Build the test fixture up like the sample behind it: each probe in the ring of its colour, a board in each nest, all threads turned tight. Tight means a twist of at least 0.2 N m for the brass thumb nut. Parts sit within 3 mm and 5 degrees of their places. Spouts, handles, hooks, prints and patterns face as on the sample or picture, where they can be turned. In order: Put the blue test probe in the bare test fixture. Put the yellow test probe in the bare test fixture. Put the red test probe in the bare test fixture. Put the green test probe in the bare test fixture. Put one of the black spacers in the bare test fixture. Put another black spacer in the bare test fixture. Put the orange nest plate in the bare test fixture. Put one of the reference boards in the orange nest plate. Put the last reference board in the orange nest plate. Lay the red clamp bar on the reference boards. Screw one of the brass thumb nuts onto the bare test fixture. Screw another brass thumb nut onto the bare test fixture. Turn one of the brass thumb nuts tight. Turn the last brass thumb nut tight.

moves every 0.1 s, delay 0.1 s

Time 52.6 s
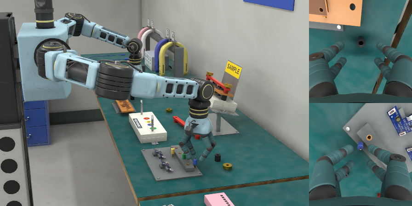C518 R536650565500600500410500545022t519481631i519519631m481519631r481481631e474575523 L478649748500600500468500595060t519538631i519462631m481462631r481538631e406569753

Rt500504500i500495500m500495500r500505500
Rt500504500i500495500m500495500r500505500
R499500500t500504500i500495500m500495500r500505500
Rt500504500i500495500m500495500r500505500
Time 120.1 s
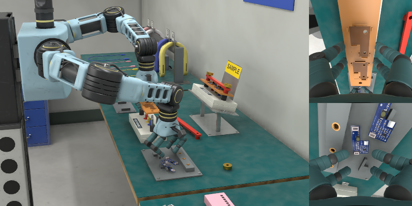C518 R510654577494599508418500443036t519474611i519526610m481526610r481474611e467575516 L494630645500600500597500524050t519532631i519466631m481466631r481533631e459558711

hold
hold
L499502500
L499504500500501500500
L499506500
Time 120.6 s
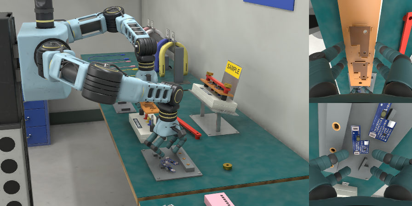C518 R510654577494599508418500443036t519474611i519526610m481526610r481474611e467575516 L494631645500600500597500524050t519532631i519466631m481466631r481533631e459558711

L499506500
L499506501
L499507501
L499508501
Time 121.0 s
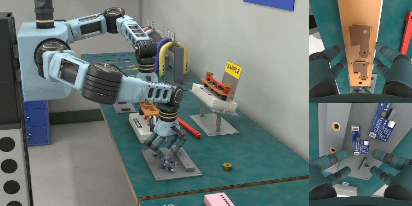C518 R510654577494599508418500443036t519474611i519526610m481526610r481474611e467575516 L494633645500600500597500523050t519532631i519466631m481466631r481533631e459559711

L499510500
L499514500
L498518500
L498519501e503506495
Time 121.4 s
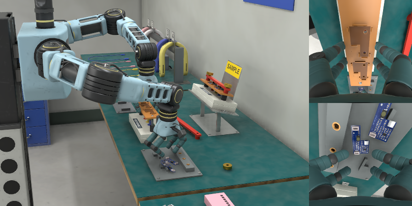C518 R510654577494599508418500443036t519474611i519526610m481526610r481474611e467575516 L494637645500600500597500523050t519532631i519466631m481466631r481533631e460562710

L498519501
R499500501 L498522501
L501518501t500488497m500521494
L500509501i500518495r500485496
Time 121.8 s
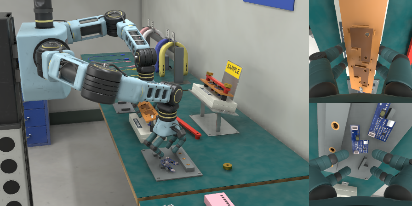C518 R510654577494599508418500443036t519474611i519526610m481526610r481474611e467575516 L493643645499600500597501523030t519521628i519475629m481476629r481521628e460564709

Lt500498500r500493499
Li500511497m500511497r500496500
hold
Li500509498r500494499
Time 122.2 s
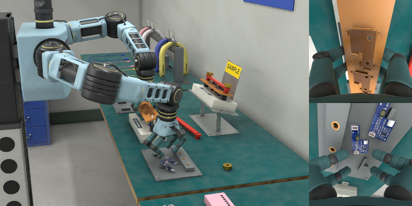C518 R510654577494599508418500443036t519474611i519526610m481526610r481474611e467575516 L493644645499600500597501523022t519518628i519480628m481481628r481517628e460564709

Lm500509498
L499500501500500500500
Lr500494498
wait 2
L499499501
Lr500493498
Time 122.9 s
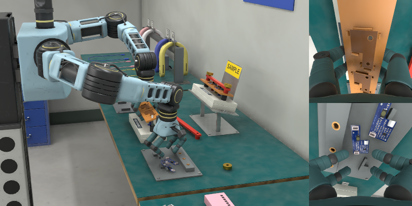C518 R510654577494599508418500443036t519474611i519526610m481526610r481474611e467575516 L493644645499600500597501523020t519518628i519482628m481482628r481517628e460564709

Lt500498499
hold
L499499501
Lt500499500
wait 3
Lt500499500i500504499m500504499r500496499
Lt500499500i500501500m500501500r500499500
Lt500502500i500498500m500498500r500502500
Lt500503500i500498500m500498500r500503500
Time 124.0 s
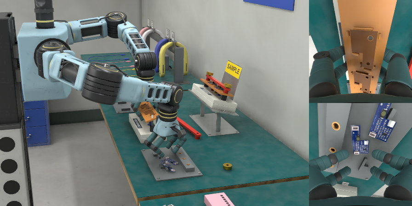C518 R510654577494599508418500443036t519474611i519526610m481526610r481474611e467575516 L493644645499600500597501523023t519519628i519480629m481480629r481519628e460564709

Lt500502500r500502500
hold
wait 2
L502499501t500508501i500492501m500492501r500508501
L504499502t500510502i500491502m500490502r500512502
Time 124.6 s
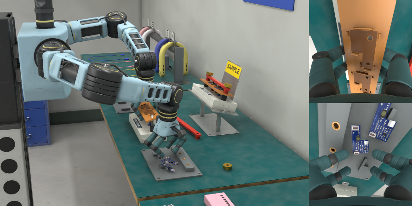C518 R510654577494599508418500443036t519474611i519526610m481526610r481474611e467575516 L493644645499600500597501523026t519521628i519478629m481479628r481521628e460564709

L505499502t500509502i500491502m500490502r500512502
L504499502t500505502i500494502r500507502
Lt500503501i500496501m500496501
L501499501500500499500
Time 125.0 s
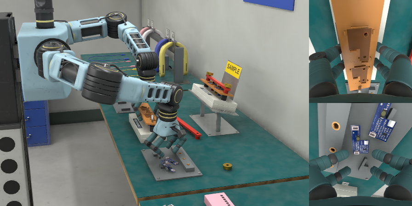C518 R510654577494599508418500443036t519474611i519526610m481526610r481474611e467575516 L495644645499600500597501523047t519532631i519468631m481468631r481533631e461564709

L500499501i500499500
hold
hold
L498500501t500507500i500492500m500492500r500506500
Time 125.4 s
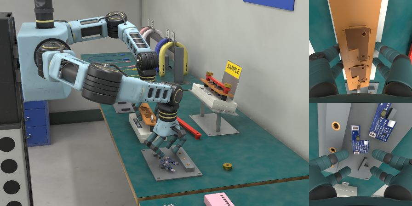C518 R510654577494599508418500443036t519474611i519526610m481526610r481474611e467575516 L495644645500600500597500523050t519533631i519466631m481466631r481533631e461564709

L497500501i500491500m500491500
Li500493500m500493500
L496500500i500499500m500498500r500503500
Lm500501500
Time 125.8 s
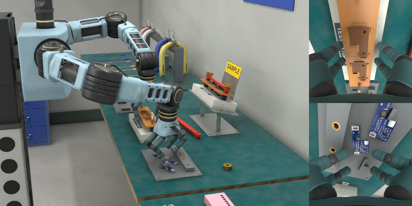C518 R510654577494599508418500443036t519474611i519526610m481526610r481474611e467575516 L494644645500600500597500523064t519539631i519459631m481459631r481539631e460564709

hold
hold
hold
R498501502503500502500t500510499i500490499m500490499r500510499 L499499501t500502500i500499500m500499500r500502500
R498503503506500504500 L499498501
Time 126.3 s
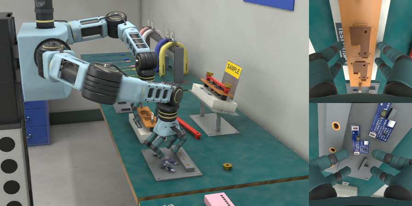C518 R510654577494599509418500443032t519476611i519524610m481525610r481475611e467575516 L494644645500600500597500523064t519540631i519459631m481460631r481540631e460564709

R497505503509500506500i500491499m500491499 L499497501
R497505503510500506500t500506499i500494499m500494499r500506499 L499496501
R497505503510500506500t500506499i500494499m500494499r500506499 L498488502
R497505504509500506500t500501499i500499499m500499499r500502499 L498479505
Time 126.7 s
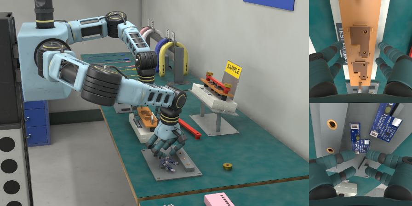C518 R509656578487597519418500443012t519486609i519514609m481515609r481485610e466576516 L494643645500600500597500523066t519541631i519459631m481459631r481541631e460563710

R497506503t500502499i500496498m500496498r500505498 L495472517
R498507502504500502500t500502500i500498500m500497500r500503500 L492470532
R499506501t500503499i500496498m500496498r500504498 L488471546
R498504501t500505496i500492495m500492495r500508494 L486473555
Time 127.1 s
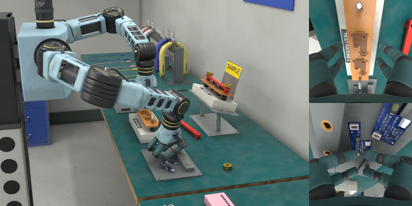C518 R509658579483596524418500442006t519489608i519511608m481511608r481489609e466577516 L492634653500600500597500523066t519541631i519459631m481459631r481541631e455558718

R495502500500499500500t500500501i500500501m500500501r500500501 L484476561
R491501500500498500500r500498502 L484478563
R488500499500496500500 L483480564
R487501499500496500500 L483481564e453497541
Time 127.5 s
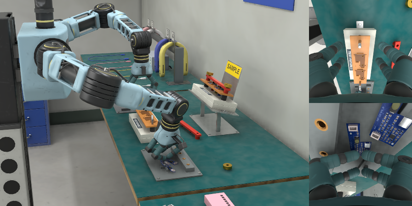C518 R507658579483596524419501441003t519491608i519510608m481510609r481490608e465578515 L488626672501600500597500523066t519541631i519459631m481459631r481541631e443556733

R489501499t500498502 L483483564e451499537
R493500499 L484485563
R496497500t500497502 L485489558
R498493500t500498502i500501502 L487493552
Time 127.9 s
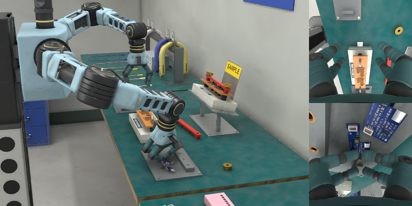C518 R504658578482596524421501439005t519489609i519511608m481511609r481489609e464578514 L483621692501600499597500523066t519541631i519459631m481459631r481541631e427557745

R499489500t500498502i500501501 L489499540
R499487500t500500501 L492504529
R499489500t500501499 L495505517
hold
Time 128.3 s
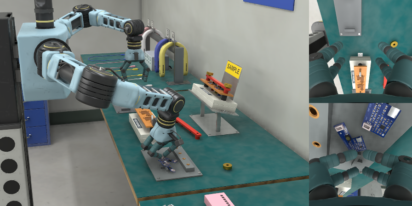C518 R504655579482596524421500439007t519488610i519511610m481511609r481489609e463577514 L480622703500600500597500523066t519541631i519459631m481459631r481541631e419560749

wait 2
Ri500499500
hold
R499500500499499500500t500494500i500506500m500506500r500494500 Lt500494500i500506500m500506500r500494500
R500500499499494499500t500485501i500515501m500515501r500484501 Lt500488500i500512500m500512500r500488500
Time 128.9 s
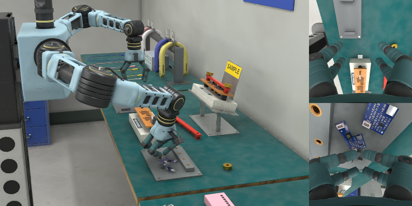C518 R504654579482596524421500439008t519488609i519512610m481512609r481488609e463577514 L480622704500600500597500523064t519540631i519460631m481460631r481540631e418560749

R502501499498489499500 L499500500
R503502499498485498500t500491501m500510501r500490501 Lt500496499i500507499m500507499r500493499
R503502499498483498500 Lt500497500i500504500m500504500r500496500
R503503498498482498500i500502500 Lt500494499i500509498m500509498r500491498
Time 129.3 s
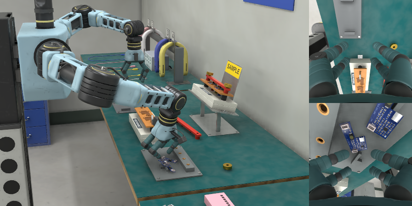C518 R505655578480596519430500428035t519474610i519525611m481525610r481474610e465577515 L480622704500600500597500523044t519530631i519470631m481470631r481530631e418560749

R502502498498482498500 Lt500500501i500501500m500501500r500499500
R501502498498487498500 Lt500501500
hold
R500500500
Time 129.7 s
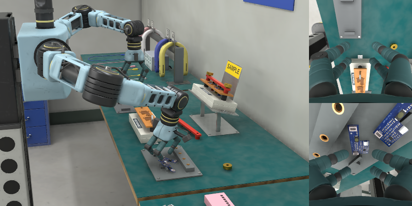C518 R506656577480597514442500418036t519474611i519526611m481526610r481474610e467577517 L480622704500600500597500523041t519529631i519472631m481472631r481528631e418560749

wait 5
L499500500
hold
hold
R499505500t500504499i500497499m500496499r500504499
R499511500501500500500
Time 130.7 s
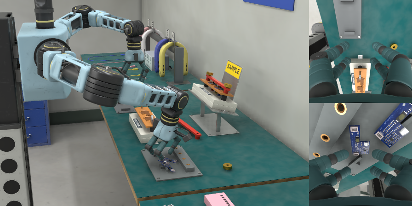C518 R506656578480597514443500418036t519474611i519526611m481526610r481474610e468577517 L480622704500600500597500523042t519529631i519471631m481471631r481529631e418560749

R499512500i500497499
R499508500t500506499i500497499m500494499r500506499
Ri500494499
Rt500505500m500495500r500505500
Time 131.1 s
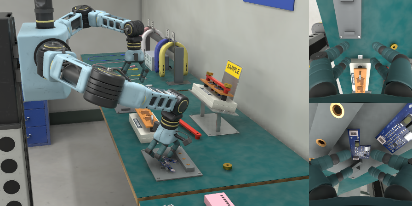C518 R506659578480597514443500418026t519480609i519523609m481520609r481480609e468578518 L480622704500600500597500523042t519529631i519471631m481471631r481529631e418560749

R499501500t500505500i500495500m500495500r500505500
Rt500501500i500500501m500495500r500505500
Rm500495500r500505500
Rt500499500m500495500r500505500
